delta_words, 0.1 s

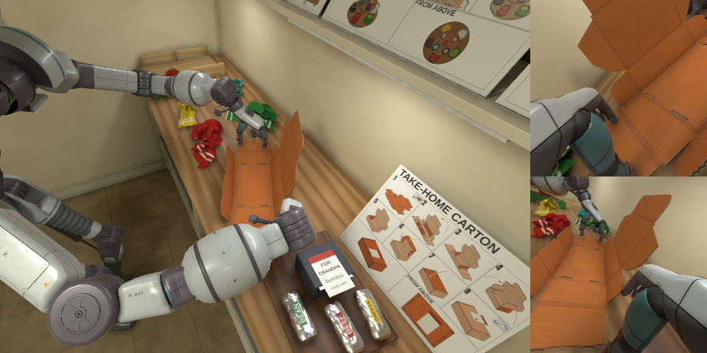R 63 753 531, -17 98 15, 36 -8 93, 76, tips 21 -7 153, 21 124 154, 8 55 93. L -40 776 990, 1 100 0, -98 1 18, 57, tips 22 -4 153, 22 -110 155, 9 -54 93. Base. Camera 1659, 1 70 71, 100 -2 0

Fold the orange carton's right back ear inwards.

R left 9 down 5 near 1 cw 7 tipright 6 open 1t500500500i500500500m500500500 L left 1 down 23 ccw 1 close 15t508496501i499502500m499500500 B500500500
